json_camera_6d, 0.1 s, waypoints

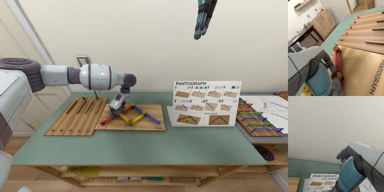R 208 -243 361, 0 78 63, 45 -56 69, 119, tips 21 -14 152, 30 130 154, 6 130 155. L -176 123 685, 1 76 64, 53 -55 64, 9, tips 25 -37 133, 27 -77 134, 9 -56 78. Base. Camera 569, 0 -77 -63
{"right": {"position": [0.208, -0.243, 0.361], "rotation": [-0.892, -0.283, 0.352, 0.451, -0.564, 0.691], "gripper": 0.119, "thumb": [0.021, -0.014, 0.152], "index": [0.030, 0.130, 0.154], "middle": [0.006, 0.130, 0.155]}, "left": {"position": [-0.176, 0.123, 0.685], "rotation": [-0.845, -0.339, 0.413, 0.534, -0.548, 0.643], "gripper": 0.009, "thumb": [0.025, -0.037, 0.133], "index": [0.027, -0.077, 0.134], "middle": [0.009, -0.056, 0.078]}, "base": [0.000, 0.000, 0.000]}

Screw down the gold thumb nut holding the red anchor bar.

{"right": {"position": [0.208, -0.243, 0.361], "rotation": [-0.896, -0.280, 0.345, 0.444, -0.568, 0.693], "gripper": 0.119, "thumb": [0.021, -0.014, 0.152], "index": [0.030, 0.130, 0.154], "middle": [0.006, 0.130, 0.155]}, "left": {"position": [-0.176, 0.126, 0.686], "rotation": [-0.703, -0.466, 0.537, 0.711, -0.455, 0.536], "gripper": 0.000, "thumb": [0.025, -0.043, 0.131], "index": [0.028, -0.071, 0.132], "middle": [0.009, -0.056, 0.078]}, "base": [0.000, 0.000, 0.000]}
